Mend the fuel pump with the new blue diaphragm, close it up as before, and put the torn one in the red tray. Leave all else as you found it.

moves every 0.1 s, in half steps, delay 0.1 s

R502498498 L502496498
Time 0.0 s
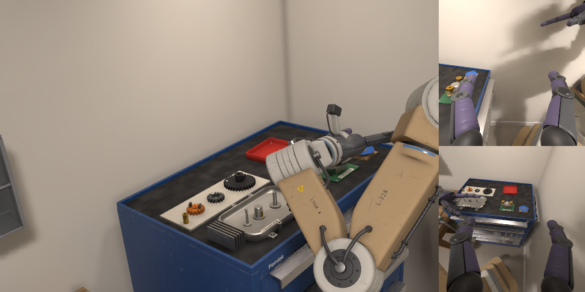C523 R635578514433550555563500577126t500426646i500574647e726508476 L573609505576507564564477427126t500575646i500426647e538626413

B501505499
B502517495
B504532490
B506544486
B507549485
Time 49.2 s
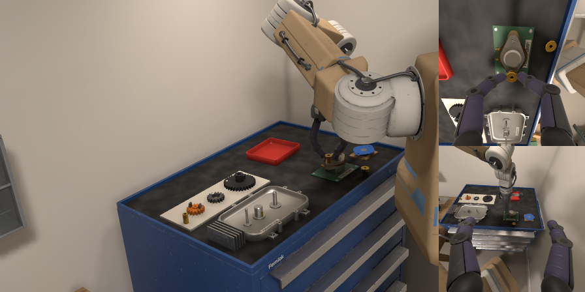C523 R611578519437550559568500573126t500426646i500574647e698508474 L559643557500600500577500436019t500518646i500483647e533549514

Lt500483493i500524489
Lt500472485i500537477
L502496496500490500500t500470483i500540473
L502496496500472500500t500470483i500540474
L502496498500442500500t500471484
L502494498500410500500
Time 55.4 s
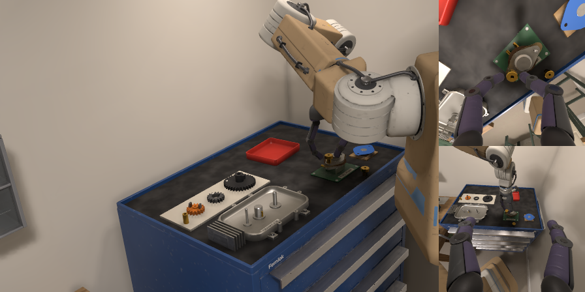C523 R611578519437550559568500573126t500426646i500574647e698508474 L559643557500600500600500494027t500522646i500478647e531551514

L500500496500610500500
L502496498502570500500
L502496496500526500500
hold
L500498498500500500500
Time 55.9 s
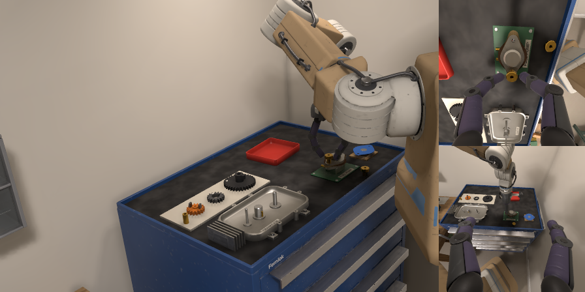C523 R611578519437550559568500573126t500426646i500574647e698508474 L559643557500600500577500436027t500522646i500478647e532549514

hold
Lt500495500i500505500
L502498496
Lt500495500i500505500
Lt500499500i500506500
Lt500499500i500502500
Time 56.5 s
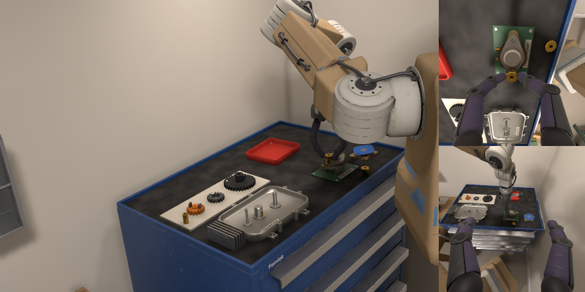C523 R611578519437550559568500573126t500426646i500574647e698508474 L559643557500600500577500436018t500518646i500483647e532549514

Lt500493497i500511495
Lt500485494i500520490
Lt500481491i500526486
L502496496500498500500t500482492i500525488
L502496496500482500500
L502496496500458500500
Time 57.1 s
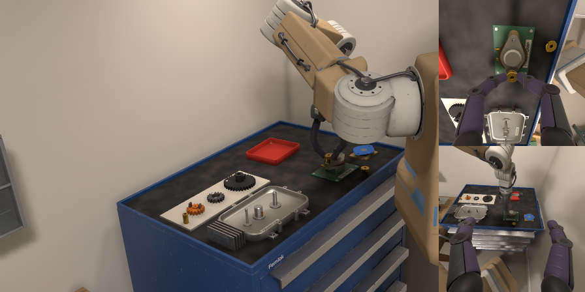C523 R611578519437550559568500573126t500426646i500574647e698508474 L559643557500600500578500438014t500516645i500485646e532549514

L502496496502426500500
L502496496502398500500
L502496496500386500500
L502496498500384500500
L502496498500380500500
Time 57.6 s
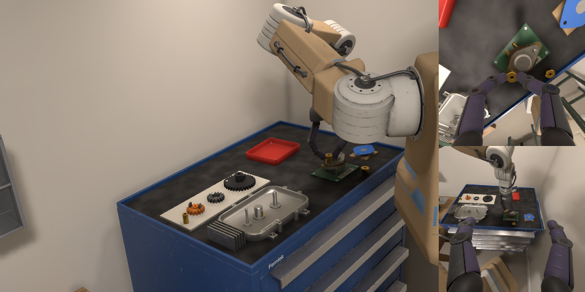C523 R610578519437550559568500573126t500426646i500574647e698508474 L559643557500600500599500513014t500516645i500485646e530553514

L502496496500382500500e504510504
L502496496500384500500
L502496498500384500500e508498502
L502496498500380500500
L502496496500382500500e508498502
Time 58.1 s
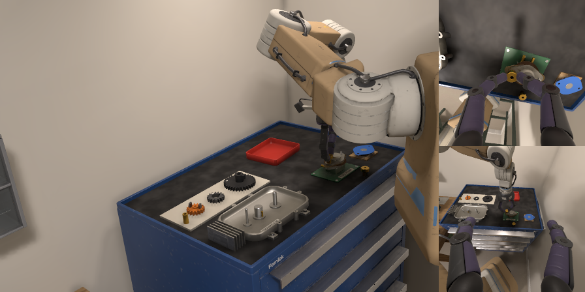C523 R610578519437550559568500573126t500426646i500574647e698508474 L559643557500600500536500593014t500516645i500485646e529555515

L502496496500382500500e504498500
L502496496500382500500e508498502
L502496498500382500500
L502496498500382500500e504504502
L502496496502382500500e506494500
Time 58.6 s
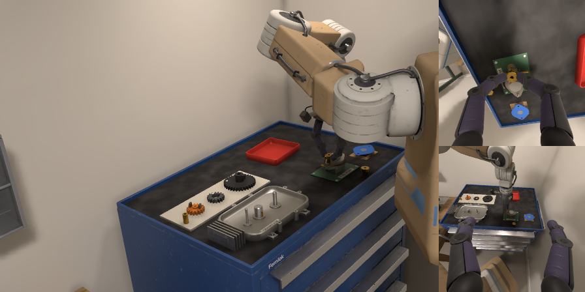C523 R611578519437550559568500573126t500426646i500574647e698508474 L559643557500600500436500577014t500516645i500485646e529556515

L502496496502380500500
L502496498500382500500e504504502
L502496498500380498500e506500502
L502496498500382500500e506496500
L502496496500382500500e508498502
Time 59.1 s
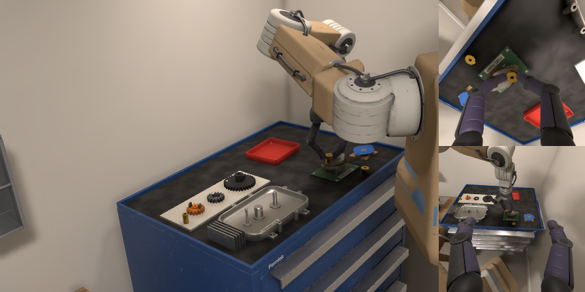C523 R611578519437550559568500573126t500426646i500574647e698508474 L559643557500600500402500479014t500516645i500485646e529555515

L502496496500384500500
L502496498500382500500e504504502
L500496498500380498500e500502500
L502496496502388500500e504496500
L502496496502428500500
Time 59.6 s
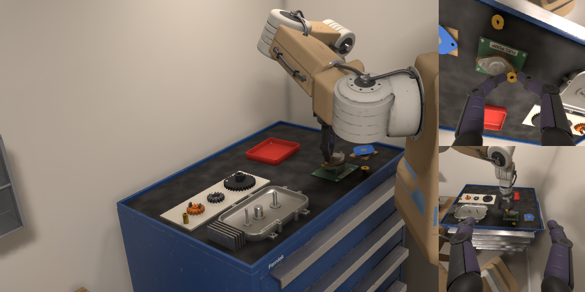C523 R611578519437550559568500573126t500426646i500574647e698508474 L559643557500600500470500405014t500516645i500485646e529555515

L502496498500470500500
hold
hold
L502496496500502500500t500487495i500519492
L502496496500506500500t500495499i500507498
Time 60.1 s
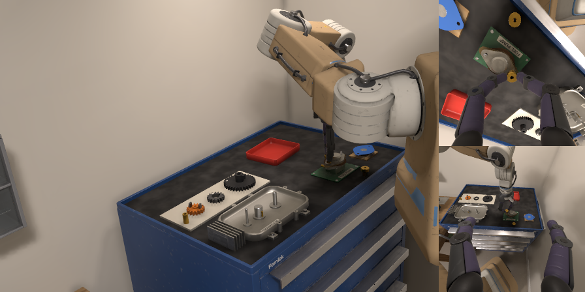C523 R611578519437550559568500573126t500426646i500574647e698508474 L559643557500600500492500400014t500516645i500485646e529555515

L502496496500520500500t500501500i500499500
L500496496500540500500t500503500i500497500e510488500
L502496496500572500500t500504499i500496499
L502496498500600500500
L500496498500614502500t500502500i500498500
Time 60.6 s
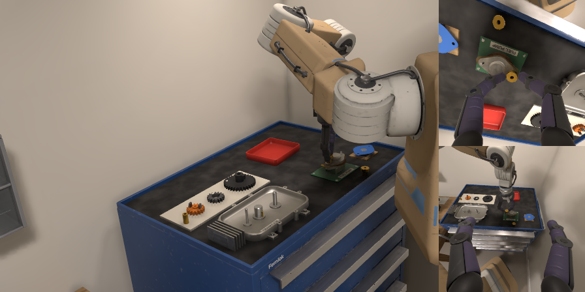C523 R611578519437550559568500573126t500426646i500574647e698508474 L559643557500600500454500411022t500520645i500481646e530553514

L500494498502618502500i500498501
L502496496500620500500t500501501i500498501e502500500
L502496496500618500500t500501501
L500498498500618500500e502506502
L502496498500620500500t500501500e506506504
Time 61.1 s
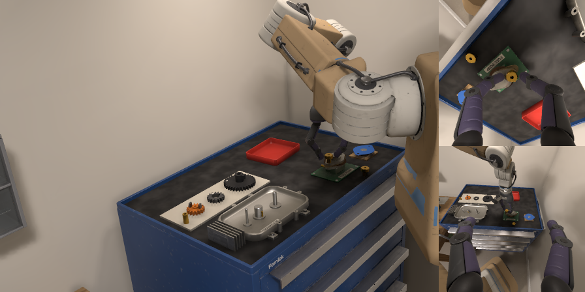C523 R611578519437550559568500573126t500426646i500574647e698508474 L559642557500600500400500498026t500522646i500479647e531551514

L502498496500618500500
L502496496500618502500e504502502
L502496498500620502500
L502498498500616500500e504504502
L500496498500620500500
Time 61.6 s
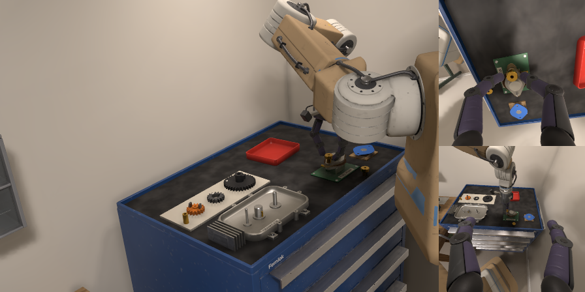C523 R611578519437550559568500573126t500426646i500574647e698508474 L559643557500600500451500587027t500523646i500479647e531551514

L500496496500618500500e504502502
L502496496500616500500e500508502
L500498496500618500500
L500498498502616500500e504502502
L502496498502618500500e502502502
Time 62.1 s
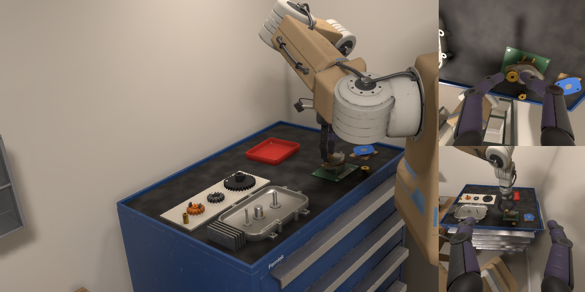C523 R611578519437550559568500573126t500426646i500574647e698508474 L559642557500600500553500585027t500523646i500479647e531551514

L502498496500616502500e506506504
L502498496500618502500e508504504
L502498498500618500500e504504502
L500498498500618500500
L500498498500618500500
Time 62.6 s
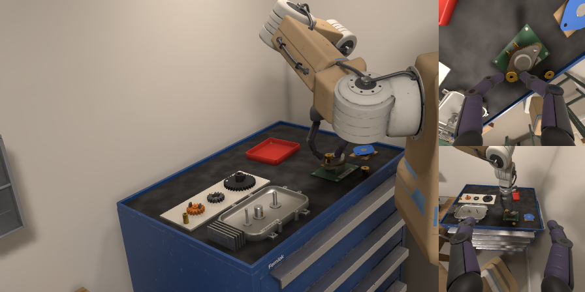C523 R611578519437550559568500573126t500426646i500574647e698508474 L559643557500600500600500494027t500523646i500479647e531551514

L502498496500610500500
L502498496500572500500
hold
hold
hold
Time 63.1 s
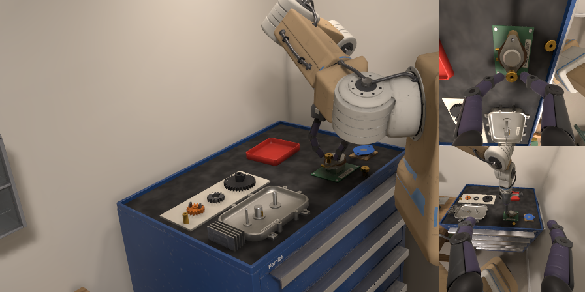C523 R611578519437550559568500573126t500426646i500574647e698508474 L559643557500600500577500436027t500523646i500479647e533548513

Lt500495500i500505500
hold
L502496496t500495500i500505500
Lt500495500i500505500
Lt500495500i500501500
Lt500497499i500506498
Lt500490496i500516493
Lt500484492i500526487
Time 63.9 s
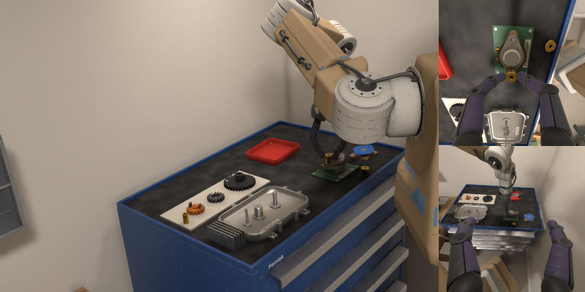C523 R611578519437550559568500573126t500426646i500574647e698508474 L559643557500600500577500436018t500516647i500482647e533548513

L500496498500490500500t500483491i500527486
L502496498500472500500t500482492i500527487
L502496498500442500500
L502494498500412500500
L502496498500390500500i500526488
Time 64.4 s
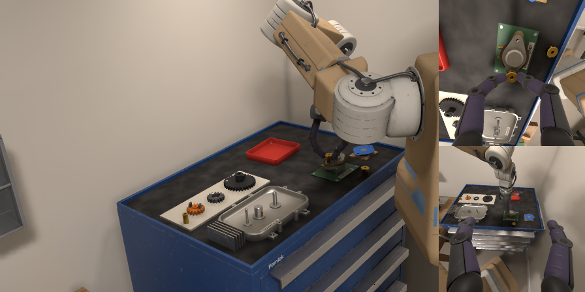C523 R611578519437550559568500573126t500426646i500574647e698508474 L559643557500600500589500454014t500515645i500485646e532549514

L502496496500384500500
L500494496502380500500
L500496496500384500500
L502496496500384500500e506512506
L502496496500382500500e506500502
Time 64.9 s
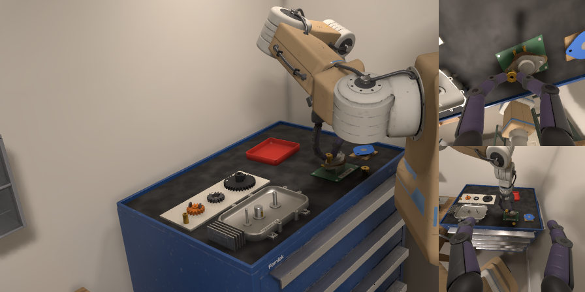C523 R611578519437550559568500573126t500426646i500574647e698508474 L559643557500600500585500553014t500515646i500485646e529555515

L502496496500382500500
L502496496500382500500e506502502
L502496498500382500500
L502496496500380500500e508498502
L502496496500382500500
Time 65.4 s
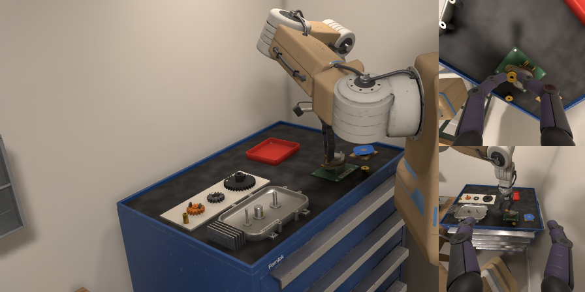C523 R611578519437550559568500573126t500426646i500574647e698508474 L559643557500600500494500600014t500515646i500485646e529556515

L502496496500384500500e508498502
L502496496500382500500e508496502
L502496496500382500500
L502496498500384500500e508500502
L502496498500384500500
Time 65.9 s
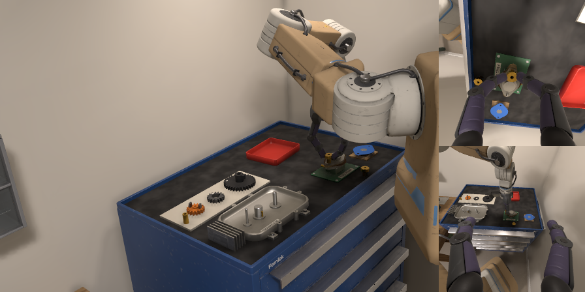C523 R611578519437550559568500573126t500426646i500574647e698507474 L559643557500600500409500542014t500516646i500485646e529555515

L502496496500382500500e504498500
L502496496500382498500
L502496498500384500500e502500500
L502496498500380500500e508498502
L502496496500382500500e506500502
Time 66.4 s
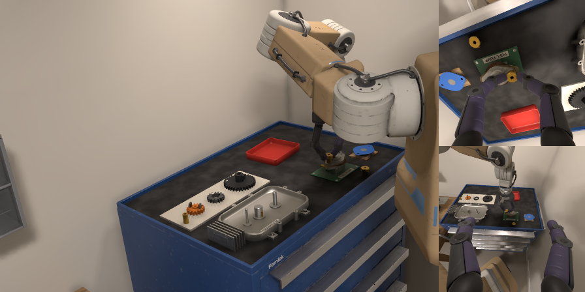C523 R610578519437550559568500573126t500426646i500574647e698508474 L559643557500600500419500441014t500516646i500485646e529555515

L502496496500382500500e506500502
L502496498500408500500
L502496498502452500500
hold
hold
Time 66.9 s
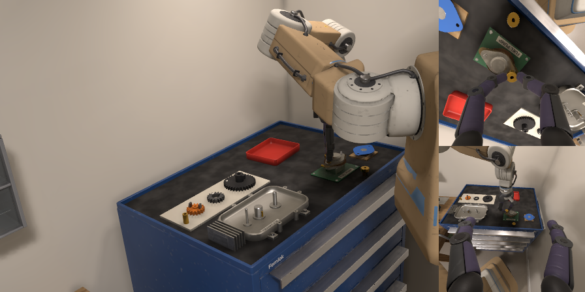C523 R611578519437550559568500573126t500426646i500574647e698508474 L559643557500600500491500400014t500516646i500485646e529555515

hold
L502496498500502500500t500490496i500513495
L502496498500506500500t500499500i500501500
L502496496500520500500t500502500i500498500e508492500
L502496496500540500500t500504500i500496500
L502496496500572500500t500505500i500495500
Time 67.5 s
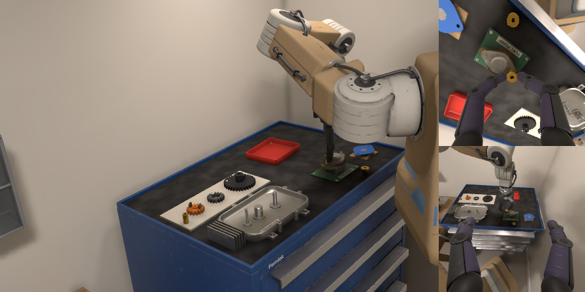C523 R611578519437550559568500573126t500426646i500574647e698508474 L559643557500600500486500401018t500517646i500483647e529555515

L500496498500602502500t500505500i500495500
L500496496500614502500t500503500i500497500
L502496496500616500500t500501500
L502496496500618500500e506500502
L500496498500618500500
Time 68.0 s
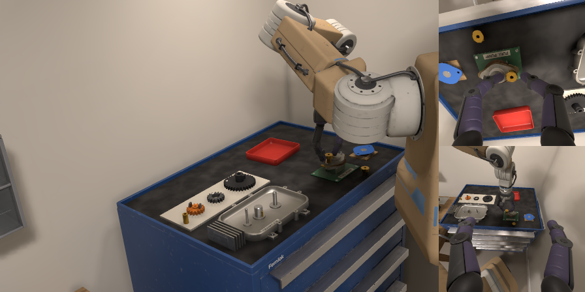C523 R611578519437550559568500573126t500426646i500574647e698508474 L559642557500600500415500447028t500523646i500478647e531551514

L500496498500618500500e504502502
L502496498500620500500
L502498496500618500500e506502502
L502496496500618500500e504504502
L500498496500618500500
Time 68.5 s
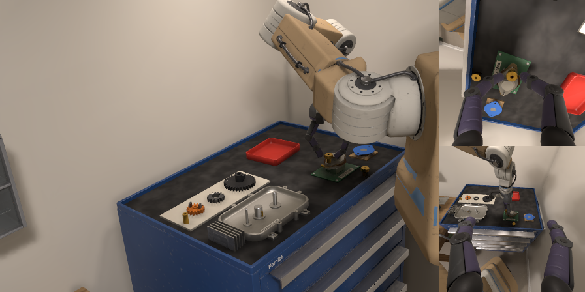C523 R611578519437550559568500573126t500426646i500574647e698508474 L559642557500600500413500549028t500523646i500478646e531551514

L500496498502618500500e502502502
L502496498502620500500e502508504
L500498498500618502500
L500498496500616502500e506502502
L502496498500616500500
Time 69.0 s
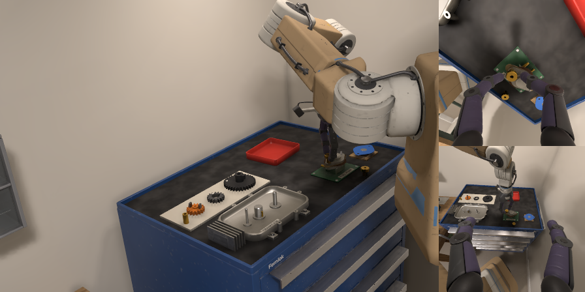C523 R611578519437550559568500573126t500426646i500574647e698508474 L559642557500600500503500600028t500523646i500478646e531551514

L502498496500618500500e502504502
L502496498502620500500e500506502
L500498496500618500500
L500498496500618500500e504502502
L502496498500616500500e502506502
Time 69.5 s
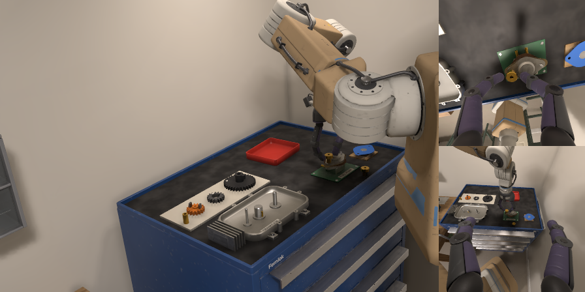C523 R611578519437550559568500573126t500426646i500574647e698508474 L559643557500600500589500545028t500523646i500478646e531551514

L502498498500620500500
L502498498500618500500e508496500
L502498498500612500500
L502498496500570500500
hold
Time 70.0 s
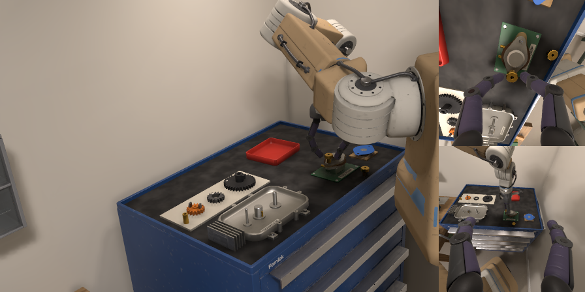C523 R611578519437550559568500573126t500426646i500574647e698508474 L559643557500600500584500446028t500523646i500478646e532550514

hold
hold
Lt500494500i500505500
L500498496
Lt500494500
Lt500494500i500505500
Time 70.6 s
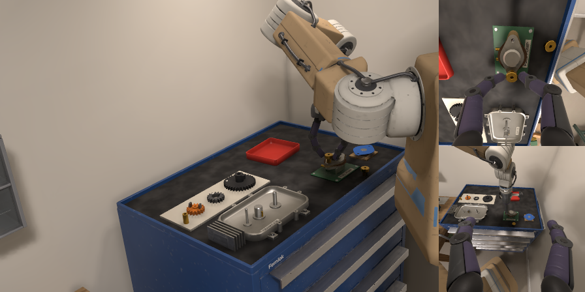C523 R611578519437550559568500573126t500426646i500574647e698508474 L559643557500600500577500436021t500519646i500481647e532549514

Lt500499500i500505500
Lt500493497i500509497
Lt500487494i500519492
Lt500481490i500526486
L502496498500490500500t500481491
L502496498500472500500i500526487
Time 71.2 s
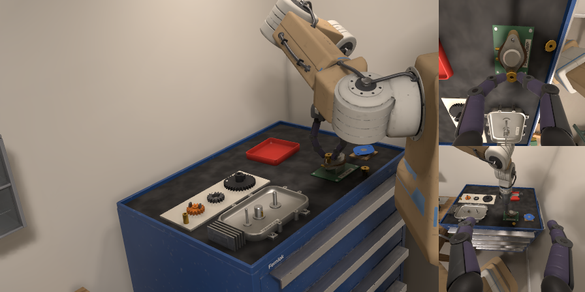C523 R611578519437550559568500573126t500426646i500574647e698508474 L559643557500600500578500437014t500515646i500484646e532549514

L500496498500444500500t500481492
L500496496502412500500
L500496498502392500500
L502496498500384500500
L500496498500380500500
